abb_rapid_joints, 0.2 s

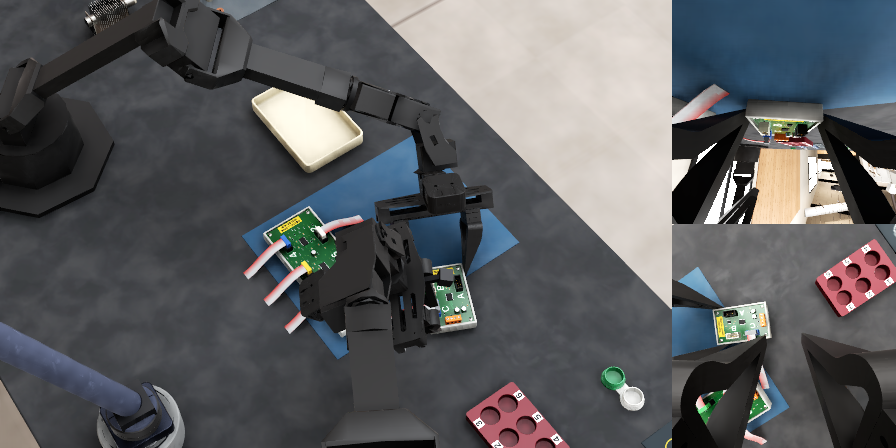R joints 62 24 82 -25 73 -84, 355 -93 104, 37 -16 -92, -45 -89 -3, 32. L joints 39 51 60 50 64 -94, 433 -10 19, -27 -66 -70, 93 -37 -1, 59. Camera -41 -591 1293, 26 47 -84, 85 -52 -3
T_ROB_R: MoveAbsJ [61.6,24.2,82.5,-24.6,72.6,-83.7], vmax, fine, tool0;
T_ROB_R: g_MoveTo 32.0;
T_ROB_L: MoveAbsJ [38.9,51.2,59.8,49.6,63.9,-93.9], vmax, fine, tool0;
T_ROB_L: g_MoveTo 59.4;

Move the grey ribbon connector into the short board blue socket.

T_ROB_R: MoveAbsJ [61.6,22.6,83.6,-24.5,73.0,-83.9], vmax, fine, tool0;
T_ROB_L: MoveAbsJ [36.6,46.3,69.4,52.2,56.7,-94.3], vmax, fine, tool0;
T_ROB_L: g_MoveTo 49.3;
